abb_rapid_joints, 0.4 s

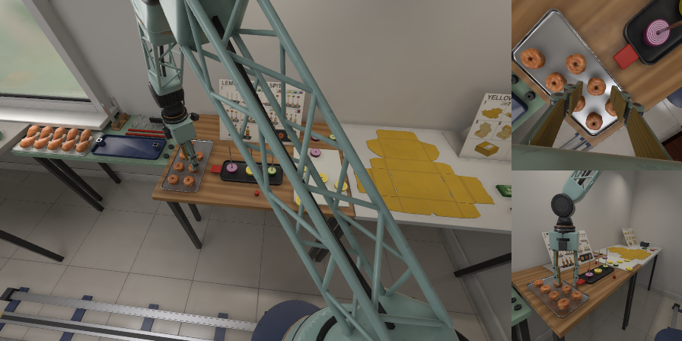R joints -43 51 93 0 36 91, 652 573 73, 0 0 -100, -74 -67 1, 65. Torso joints 163. Camera 56 218 787, 62 7 -78, 11 -99 0
MoveAbsJ [-42.7,51.0,92.8,0.0,36.5,90.6], vmax, fine, tool0;
g_MoveTo 64.8;
Set_torso [163.0];

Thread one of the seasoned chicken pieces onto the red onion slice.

MoveAbsJ [-42.7,53.3,92.8,0.0,34.1,90.7], vmax, fine, tool0;
